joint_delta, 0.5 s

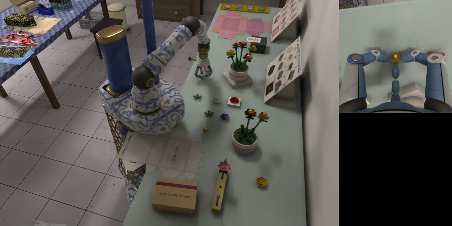R joints -88 60 21 82 -27 43 34, -45 531 25, 1 0 -100, 9 100 0, 31, tips 0 -23 132, 20 12 132, -20 12 132. Torso joints 594. Base. Camera 887 -538 1085, -55 45 -70, 67 74 -5

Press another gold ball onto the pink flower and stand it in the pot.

R497513495496497489502491t500506500i496498500m504497500 B500500500
